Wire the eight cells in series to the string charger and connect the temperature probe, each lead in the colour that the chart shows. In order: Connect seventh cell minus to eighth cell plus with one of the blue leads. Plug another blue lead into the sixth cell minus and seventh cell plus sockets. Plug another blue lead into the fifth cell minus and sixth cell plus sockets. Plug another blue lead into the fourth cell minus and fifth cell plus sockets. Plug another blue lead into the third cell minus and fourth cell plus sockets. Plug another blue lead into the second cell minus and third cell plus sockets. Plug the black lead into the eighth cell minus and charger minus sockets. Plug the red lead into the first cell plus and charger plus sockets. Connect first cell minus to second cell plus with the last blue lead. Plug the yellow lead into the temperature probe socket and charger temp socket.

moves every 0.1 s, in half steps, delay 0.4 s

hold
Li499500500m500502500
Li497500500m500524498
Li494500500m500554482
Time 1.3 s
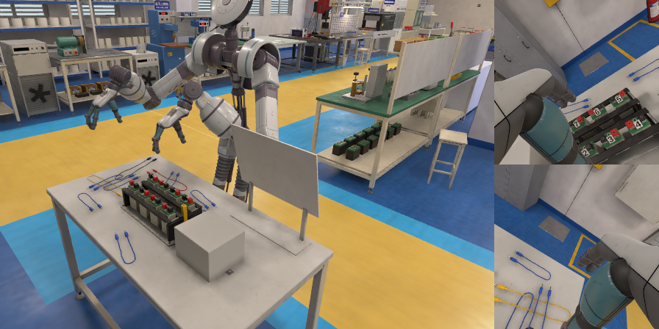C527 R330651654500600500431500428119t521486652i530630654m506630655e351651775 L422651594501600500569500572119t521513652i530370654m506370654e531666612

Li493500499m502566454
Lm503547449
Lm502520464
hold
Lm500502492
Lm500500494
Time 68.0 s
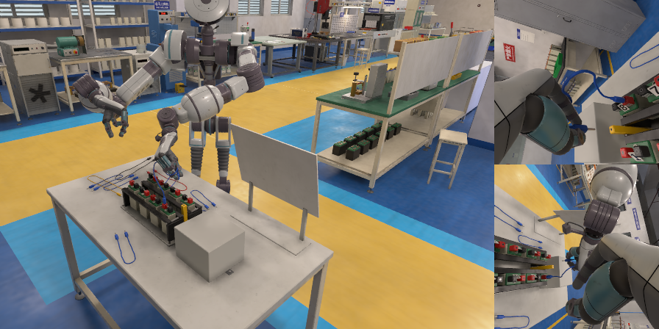C527 R366635587515574435599488509008t521537654i523578655m509554592e317646713 L433668556556576467537513592000t521454653i524427655m509445579e508588657

L463538494498500500500e457554513
L503548484e492568513
L528550478e514572512
L536544478e520562513
L529536485
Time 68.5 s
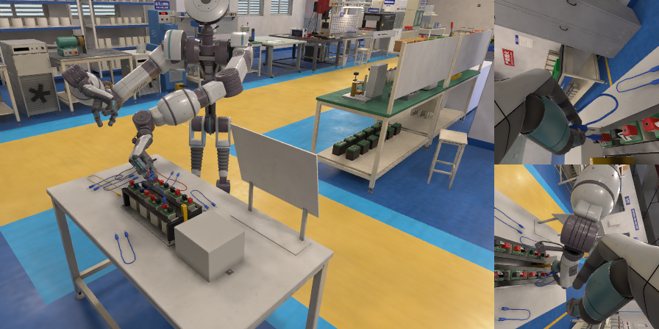C527 R356627592515575435599488510008t521537654i523578655m509554592e311642716 L408673559557576467537512592000t521454653i524427655m509445579e483596659

L515524492
L507516497
hold
hold
hold
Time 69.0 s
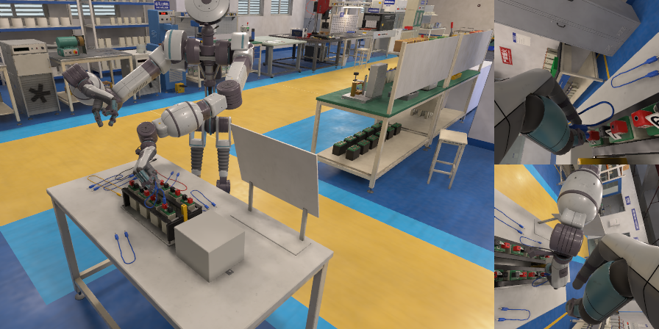C527 R357627592515575435599488510008t521537654i523578655m509554592e311642716 L414684554557576467537513592000t521454653i524427655m509445579e483611662

hold
L500500502
L497500504
L497500506
L499502506
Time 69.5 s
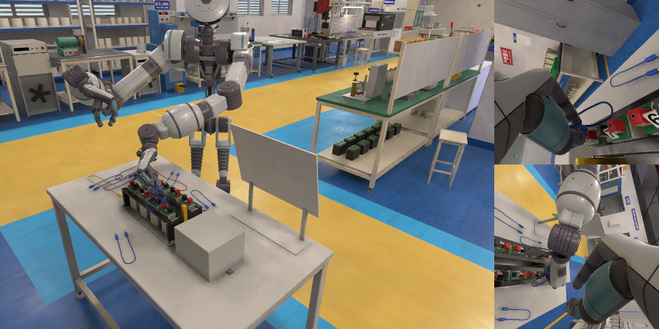C527 R356627592515575435599488510008t521537654i523578655m509554592e311642716 L414685554557575466537513592000t521454653i524427655m509445579e483612662

L502504502
L502506498
L503506494
L503506494
L500506498
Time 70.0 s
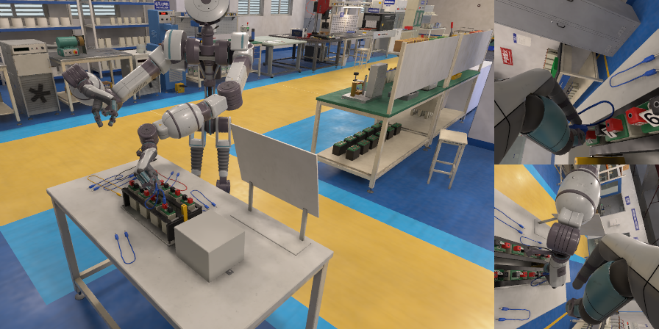C527 R356628592515575435599488510008t521537654i523578655m509554592e311642716 L414685555556575466537513592000t521454653i524427655m509445579e483612662

L500506500e499514504
L500508502e501522506
L500510500e501522506
L500510500
hold
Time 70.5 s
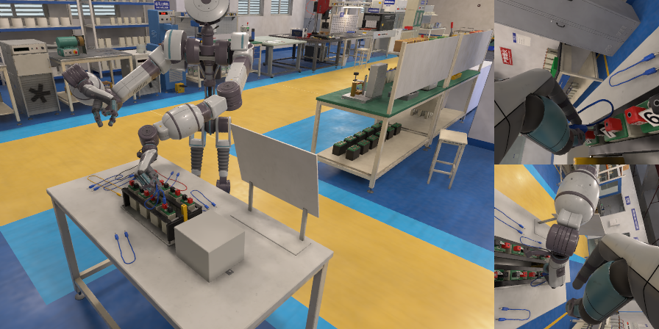C527 R356627592515575435599488510008t521537654i523578655m509554592e311642716 L414687554557575466537513592000t520454653i524427655m509445579e483613662

hold
hold
L502504500500500502500
L504500501501500504500
L502496500501500506500
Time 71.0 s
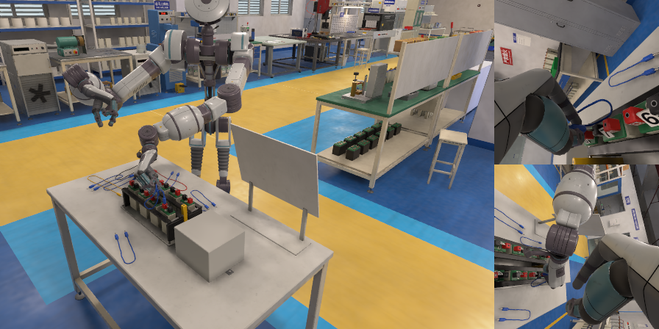C527 R356628592515575435599488510008t521537654i523578655m509554592e311642716 L414687555556575466537513592000t519453653i524427655m509445579e483616663

R500498498 L502494500501500506500
L500494502499500504500
L497494504
L498500502
L500506498
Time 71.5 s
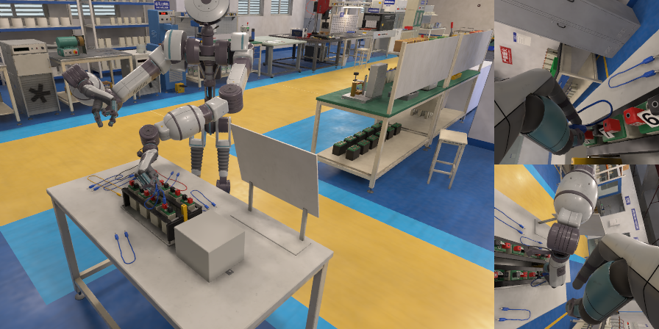C527 R356628592515575435599488510008t521537654i523578655m509554592e311642716 L414687555554577467537514592000t520454653i524427655m509445579e485616663

L503508494
L503508496
L502506498
L500508500
L500508500
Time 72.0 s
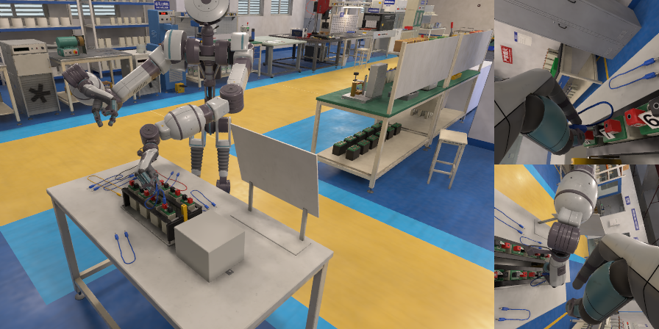C527 R356627592515575435599488510008t521537654i523578655m509554592e311642716 L414687555553578466537515592000t520454653i524427655m509445579e486616663

L500510500
hold
hold
hold
hold
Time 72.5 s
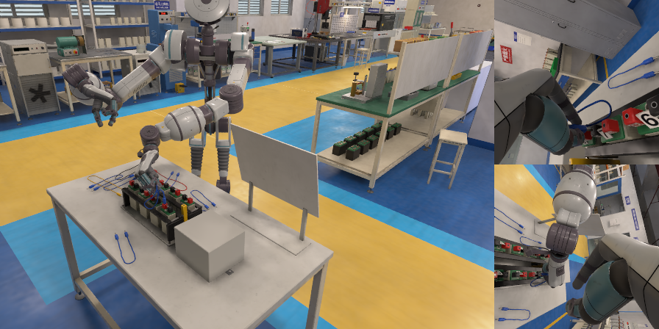C527 R356627592515575435599488510008t521537654i523578655m509554592e311642716 L414688555553578466537515592000t519454653i524427655m509445579e485617663

L502508502500500502500t505479493i504521492m500500501
L501510504498500502500t506471488i506529487
L503516507t506471488i506530487
L503522507498500500500t506471488m500499499
L503522505
L503526507
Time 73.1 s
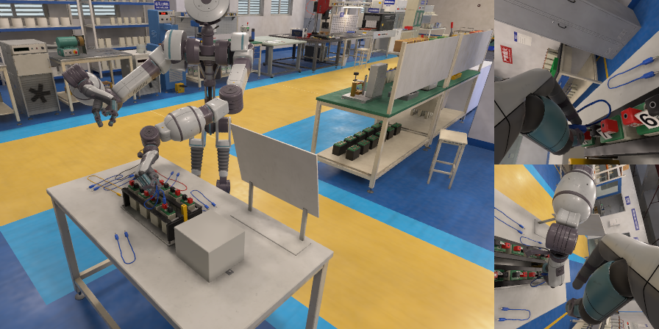C527 R356628592515575435599488510008t521537654i523578655m509554592e311642716 L414688555553578466537515592000t519453653i524427655m509445579e485617663

L503526507
L503526505
hold
hold
hold
